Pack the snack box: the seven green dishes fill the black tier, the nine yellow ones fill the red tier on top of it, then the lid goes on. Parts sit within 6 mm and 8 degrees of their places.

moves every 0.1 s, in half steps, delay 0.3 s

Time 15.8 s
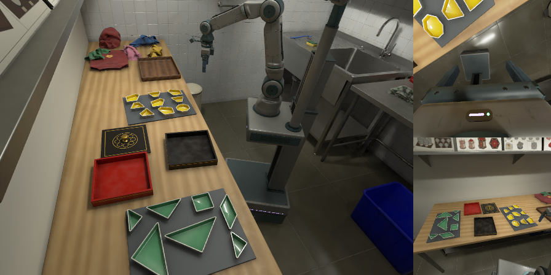C540 R504650588500600500512500599110e577557552

hold
R500494500
R500482500e500482500
R500466500e500464500
R500452500e500452500
R500444500e502452499
R500444500e502452499
R500450500e500454500
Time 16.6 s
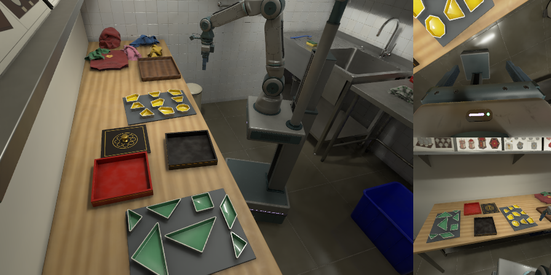C540 R504644588500600500512500599110e577552552

R500456500e500456502
R500456500e500456500
R500458500e498456500
R500468500e496456501
hold
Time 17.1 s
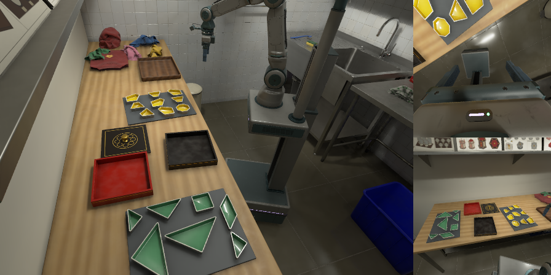C540 R504631588500600500512500599110e578540552

hold
hold
hold
hold
hold
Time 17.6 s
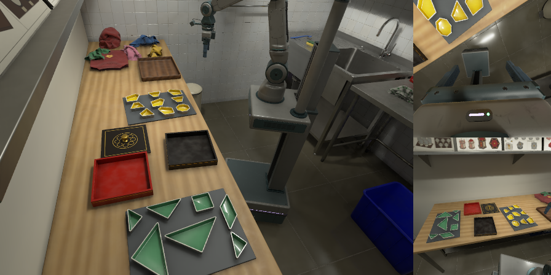C540 R504627588500600500512500599110e577535553

B499500503
B497500510
B494500522
B491500536
R500498498 B488499548
B486499558
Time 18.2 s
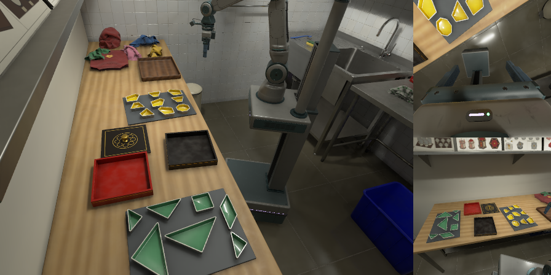C540 R504627587500600499511500599110e578535552

R500500498 B483499566
R500500498 B481499573
B479498579
B479498584
B478498586
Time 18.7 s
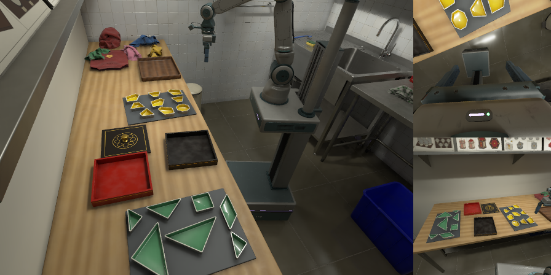C540 R504627568500600500495500600110e582535546

R500500500 B478498585
B478498584
B479498581
B480498576
B482499569
